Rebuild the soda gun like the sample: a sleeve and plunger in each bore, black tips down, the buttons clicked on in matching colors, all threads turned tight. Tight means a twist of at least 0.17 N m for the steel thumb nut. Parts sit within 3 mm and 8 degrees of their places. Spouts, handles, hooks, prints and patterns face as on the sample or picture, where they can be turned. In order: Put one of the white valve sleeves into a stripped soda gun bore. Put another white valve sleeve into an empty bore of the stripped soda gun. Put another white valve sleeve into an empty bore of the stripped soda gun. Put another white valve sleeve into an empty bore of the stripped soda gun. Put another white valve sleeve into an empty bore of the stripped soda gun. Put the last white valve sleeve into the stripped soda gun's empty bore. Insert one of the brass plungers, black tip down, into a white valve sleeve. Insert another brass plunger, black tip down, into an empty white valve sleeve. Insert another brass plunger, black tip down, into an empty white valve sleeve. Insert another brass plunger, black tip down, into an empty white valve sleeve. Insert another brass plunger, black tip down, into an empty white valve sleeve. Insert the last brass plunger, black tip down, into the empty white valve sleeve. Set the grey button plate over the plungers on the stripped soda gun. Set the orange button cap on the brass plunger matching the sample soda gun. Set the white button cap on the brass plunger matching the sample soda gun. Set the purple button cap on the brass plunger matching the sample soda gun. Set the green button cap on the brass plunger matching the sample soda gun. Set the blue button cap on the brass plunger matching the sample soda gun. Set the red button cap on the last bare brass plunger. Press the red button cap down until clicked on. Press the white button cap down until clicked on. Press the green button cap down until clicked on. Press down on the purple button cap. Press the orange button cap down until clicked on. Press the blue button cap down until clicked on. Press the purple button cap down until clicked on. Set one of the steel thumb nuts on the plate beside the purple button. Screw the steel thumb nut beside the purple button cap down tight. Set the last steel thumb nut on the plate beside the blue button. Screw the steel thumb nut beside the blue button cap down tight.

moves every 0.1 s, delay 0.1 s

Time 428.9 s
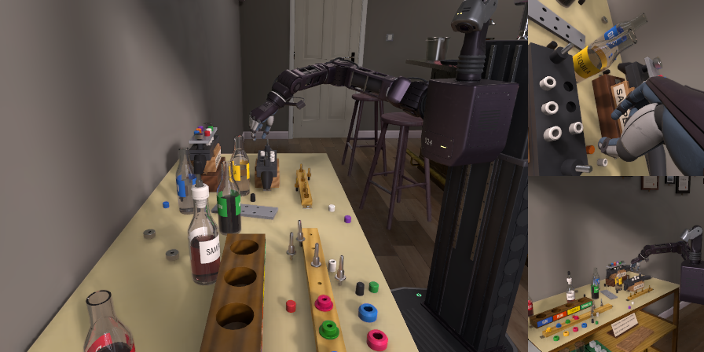C521 R491579546482597517420496440016t512520604i513559605m505536562r491534555l482533549e565534598

R479512517495519498500
R479515517495518498500
R480517517495518498500
R481517516495518498500
R481517516495518499500
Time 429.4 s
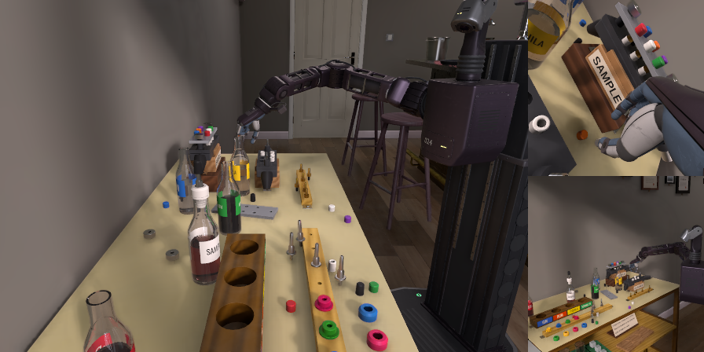C521 R479587555492599511404496471016t512520604i513559605m505536562r491534555l482533550e561536594

R482518516495519499500
R482518515495519498500
R483519515495518498500
R484521514496518499500
R486522512496517499500e488509483
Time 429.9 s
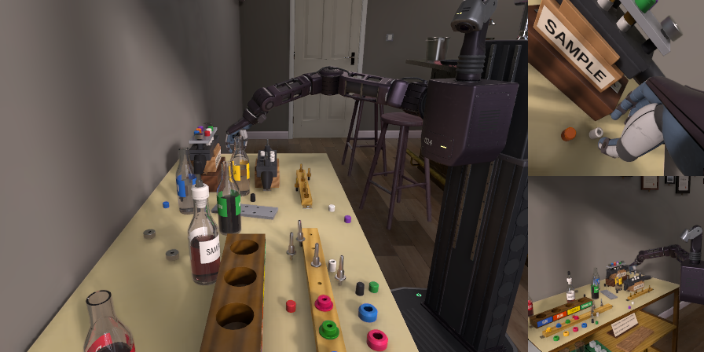C521 R470598563498600504400498505016t512520604i513559605m505536562r491534555l482533550e555541587

R491520507497513499500
R496515503498509499500
R500508501
R501502500
R502500500500500501500
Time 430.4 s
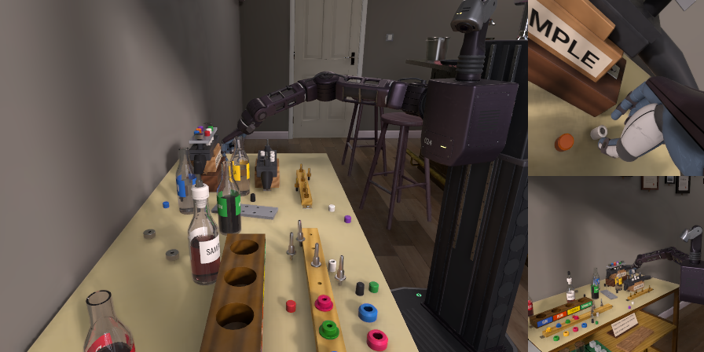C521 R467605565500600500402500519016t512520604i513559605m505536562r491534555l482533550e552544583

R501499499
hold
R501500499
R502505499
R502509498
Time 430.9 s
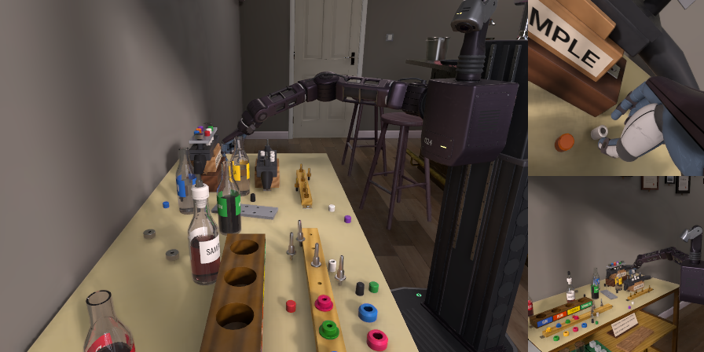C521 R467606565500600500402500519016t512520604i513559605m505536562r491534555l482533550e552545583

R501509498
R501506499t501504500i500496500
hold
R501501500i500496500
Rt500503500i500496500
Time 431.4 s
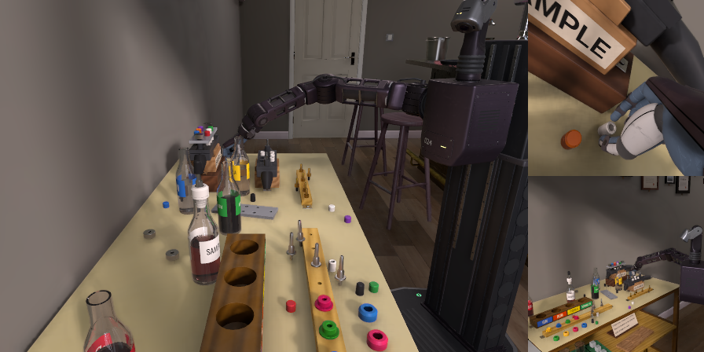C521 R467610565500600500402500519010t513523604i513556605m505536562r491534555l482533550e552546582

R501499499i500496500
Rt500503500i500496500
Rt500503500i501495500
Ri501495500
Rt500499500i500499500
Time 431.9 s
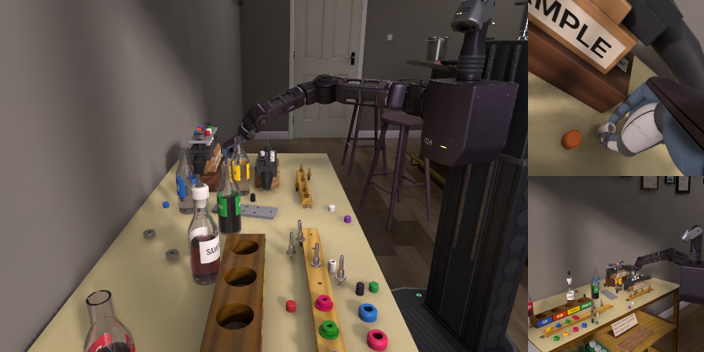C521 R467610565500600500402500519005t513526604i513550606m505537562r491534555l482533550e552546582

Rt501505499i501495498m500500499r500500499
Rt501510497i501491496m500500497r500500497l500500498
Rt501513496i501489496
Rm500500497l501500498
Ri502490496m500500497r500500498l501500498
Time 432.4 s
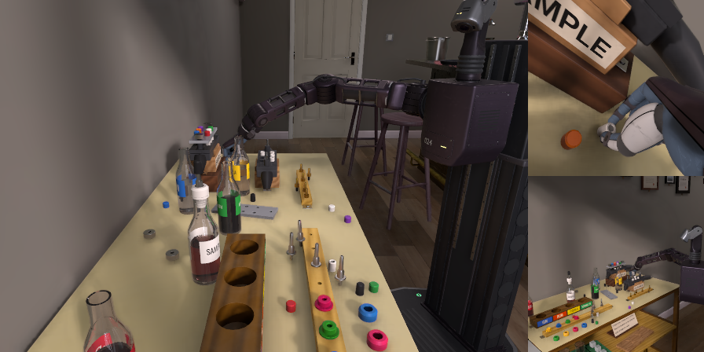C521 R467610565500600500402500519003t513527604i513549605m505537559r492534553l482533548e552546582

Ri502489496r500500498
Rm500500497r500500498l500500498
hold
R501498499m500500498r500500498l500500498
R501493499m500500498r500500498
R501487499
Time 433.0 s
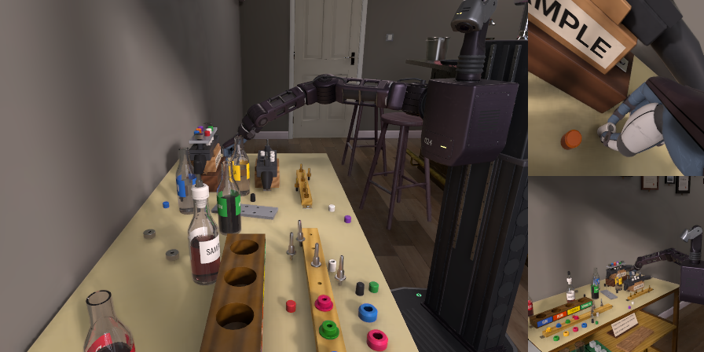C521 R467609565500600500402500519003t512527604i514549605m506537555r492534550l482533545e552546582

R503482498500497500500
R505478496500493500500t502512497m500501499r500501499l500501499
R510474490500488500500
R516473484500485500500
R520474479500483500500
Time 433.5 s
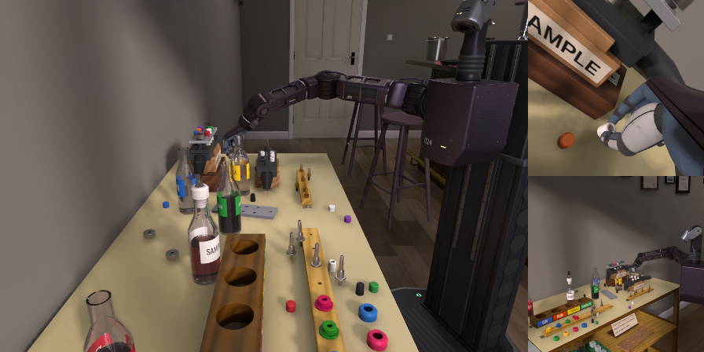C521 R470599562500600500400500507004t513527604i513549605m506538553r492534548l482534543e555541587

R522477476500482500500e510488512
R523479475500482499500r500501499l500501499
R523479475500482499500
R523480475500482500500
R523480475500483500500
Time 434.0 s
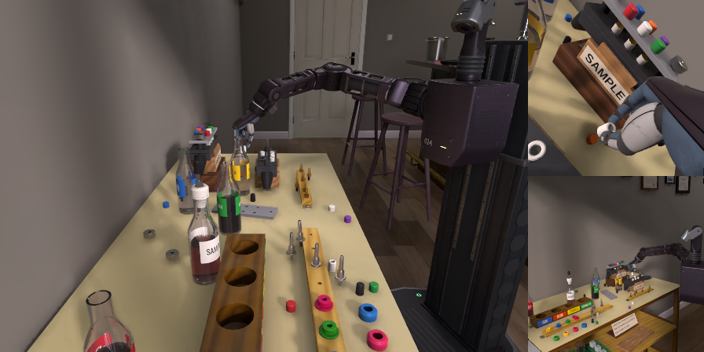C521 R481587550500600500403500474004t513527604i513549605m506538553r492535547l482535542e560536593

R523482475500483499500
R523485474499482499500
R523497475500482500500e503498503
R520508478500483500500
R512516487500488500500
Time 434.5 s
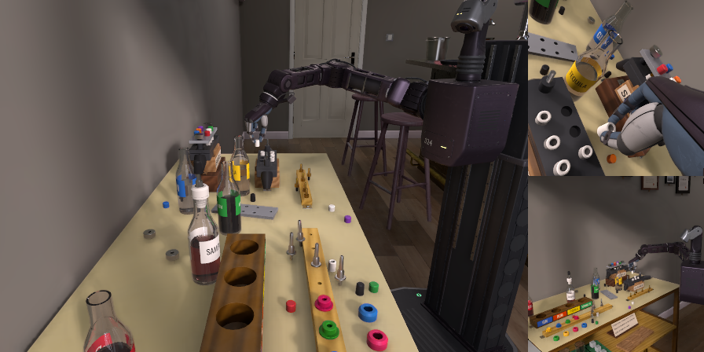C521 R493581537500600501417500444004t513527604i513549605m506538553r492535547l482535542e561535594

R505518495499494500500
R502512499
R501504499
hold
hold
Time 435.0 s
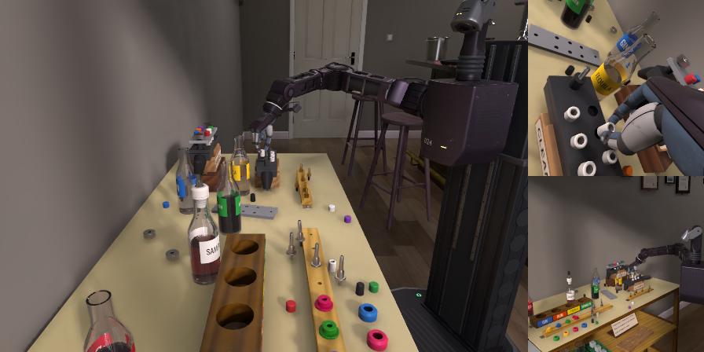C521 R495587534500600500422499437004t513527604i513549605m506538553r492535547l482535542e561537595

R500500499502500500500t503514495i502487495r499501500
R500501499503500501500t504522490i504479490l500500501
R500503499t503525489i504477489
R501505500i505476489
R501507500
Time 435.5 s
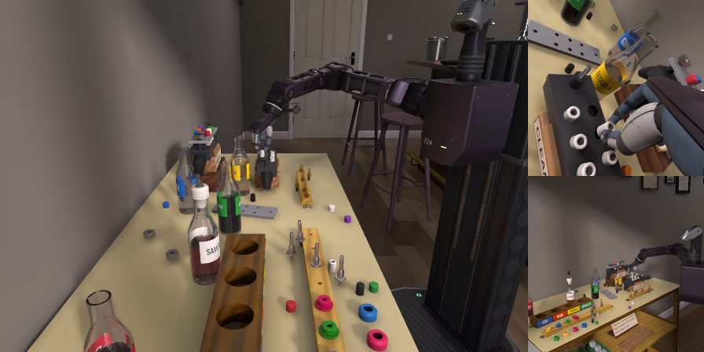C521 R494588534499600502422501437003t514528604i514549605m506538553r491536547l481535543e561537594

R501508500i505476488
R501509499
R501510499
R501507499
hold
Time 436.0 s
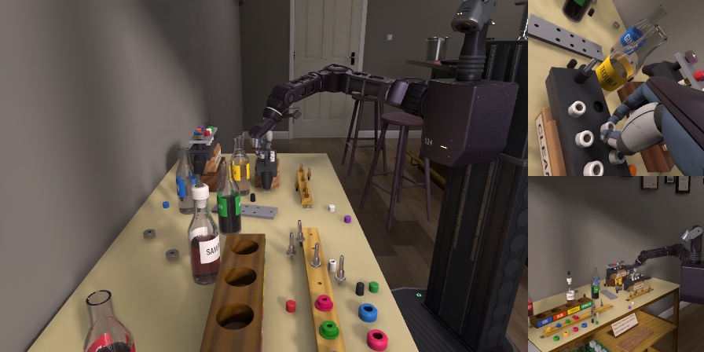C521 R494592534498600502422500438003t514528604i513549605m506538553r491536547l481535543e560539594

hold
R501502499t501513496i502488496
R501498499t500501500i500500501
Rt500498500i500502500
Rt500496499i500503499
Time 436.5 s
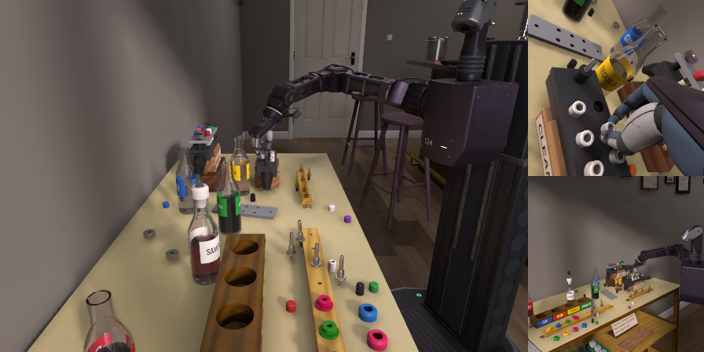C521 R494591534499600502422500438005t514527604i513550606m506538553r491536547l481535543e560539594

Rt500495500i500505499m500500502r500500501l500500501
Ri499506500m500501503r500500503l501498503
R501497500i499504500m500500504r500499504l500499503
R501493500t499500500m500497505r501497504l501499504
R501487499t499498500i500503500m500498504r501498503l501499503
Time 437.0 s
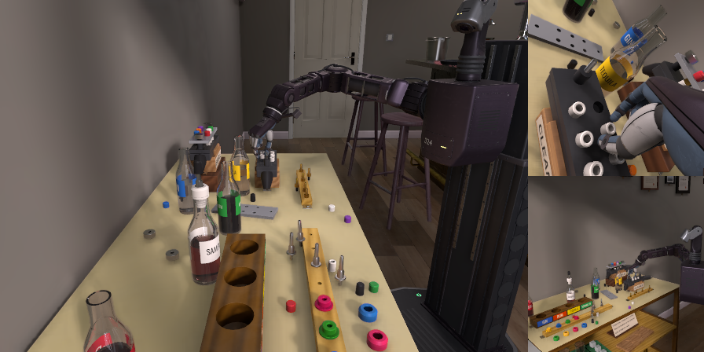C521 R494591534499600502422500437013t513522604i512557605m506538557r491535551l481534546e561538594

R501478498500499501500m500499503r500499504e502491500
R502471495501497502500m499501503l500500501e501488498
R507470480502493503500m499500502l500500502e498486493
R512473463502489504500t500499500m500500502e494485486
R516485451502488505500e490488481
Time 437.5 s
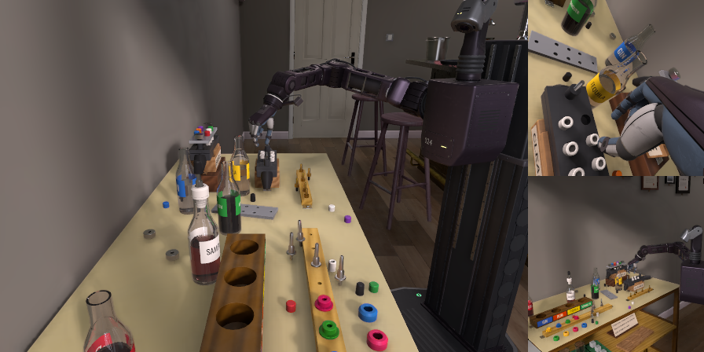C521 R496578529495600503427499432015t513520604i513560605m505536562r491534555l482533550e560532591

R518499446502488505500e487492477
R518506444502488506500e485495473
R518508445502488506500e485495469
R519509445502488505500e486496468
R519509445501488505500e486497464
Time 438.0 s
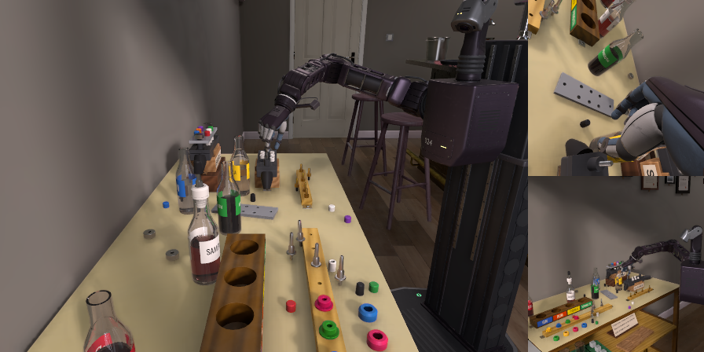C521 R504578501484599505444496417016t512519604i513560605m506536563r491534555l482533550e552528575

R518508445501487506500e487499462
R518508445502487506500e489499459
R519508444502488506500e490502456
R518509445502488505500e493503455
R519509445502488505500e495505454
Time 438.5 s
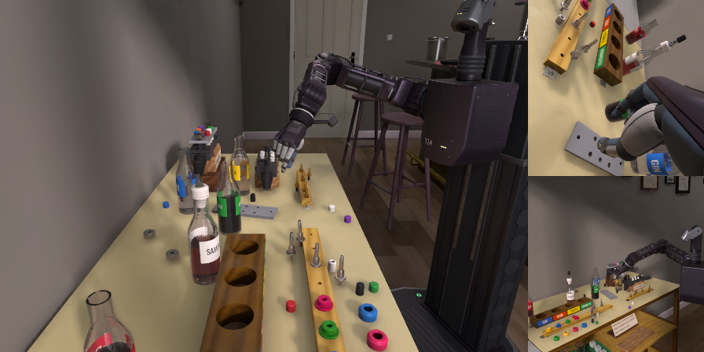C521 R514583471474596504465494407016t512519604i513560605m506536563r491534555l482533550e546528553

R518508446501488506500e498505454
R518508446501488506500e501506453
R519509445502488506500e505507451
R519509445502488506500e508510450
R518508446501488506500e510514452
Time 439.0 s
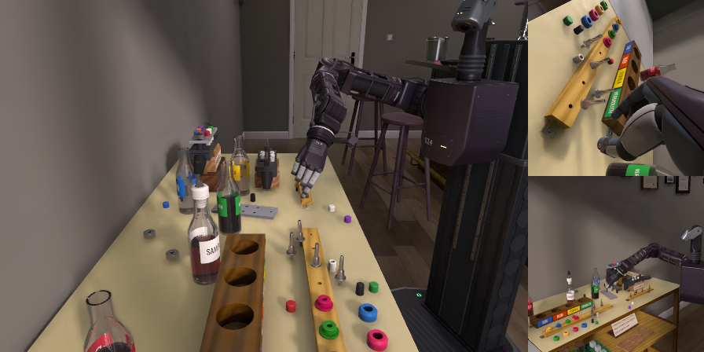C521 R522588442464593501487496401016t512519604i513560605m506536563r491534555l482533550e548532526

R518509446501488506500e512521453
R518512447502487506500e514532454
R516522453502488506500e515544459
R513530461501489505500
R507531477501492504500
